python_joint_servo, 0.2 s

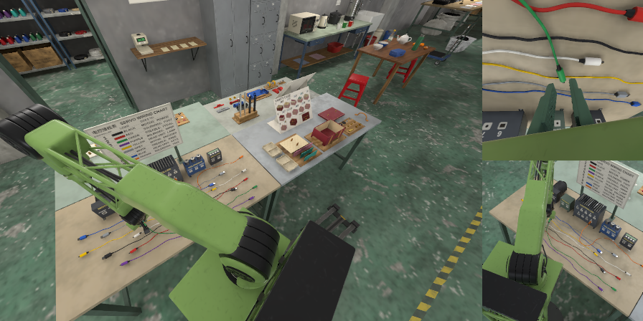R joints -15 70 129 5 -38 5, 686 158 43, 34 4 -94, -11 99 0, 24. Torso joints 924. Base. Camera -12 134 1062, 40 -52 -75, -79 -61 0
arm.servo_j([-0.266, 1.213, 2.243, 0.083, -0.660, 0.085])
arm.gripper.move(0.024)
torso.move(0.924)
base.move(0.000, 0.000, 0.000)

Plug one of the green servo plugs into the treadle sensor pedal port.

arm.servo_j([-0.265, 1.216, 2.242, 0.077, -0.660, 0.089])
